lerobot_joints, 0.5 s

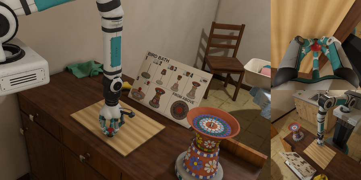R joints 7 65 112 -4 3 -156, 453 -50 844, 0 0 -100, -89 46 0, 26, tips 0 -21 146, 20 -6 146, 12 17 147, -13 17 147, -21 -7 147. Torso joints 920. Base. Camera -113 -769 1591, 61 62 -50, 74 -66 8
{"j1.pos": 7.2, "j2.pos": 65.4, "j3.pos": 111.9, "j4.pos": -4.0, "j5.pos": 2.5, "j6.pos": -156.2, "grip.pos": 17, "thumb_x.pos": 0.0, "thumb_y.pos": -21.0, "thumb_z.pos": 146.2, "index_x.pos": 19.5, "index_y.pos": -6.2, "index_z.pos": 145.8, "middle_x.pos": 11.9, "middle_y.pos": 17.1, "middle_z.pos": 146.7, "ring_x.pos": -13.2, "ring_y.pos": 17.2, "ring_z.pos": 146.7, "little_x.pos": -20.7, "little_y.pos": -6.9, "little_z.pos": 146.6, "t1.pos": 919.9, "forward.pos": 0.0, "left.pos": 0.0, "turn_left.pos": 0.0}

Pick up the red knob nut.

{"j1.pos": 7.3, "j2.pos": 63.1, "j3.pos": 113.6, "j4.pos": -3.7, "j5.pos": 3.1, "j6.pos": -156.6, "grip.pos": 7, "thumb_x.pos": 0.0, "thumb_y.pos": -1.1, "thumb_z.pos": 134.3, "index_x.pos": -6.4, "index_y.pos": 2.7, "index_z.pos": 128.0, "middle_x.pos": -6.0, "middle_y.pos": -7.8, "middle_z.pos": 126.8, "ring_x.pos": 5.8, "ring_y.pos": -8.7, "ring_z.pos": 126.8, "little_x.pos": 9.2, "little_y.pos": 3.1, "little_z.pos": 126.7, "t1.pos": 920.1, "forward.pos": -0.1, "left.pos": -0.1, "turn_left.pos": 0.0}
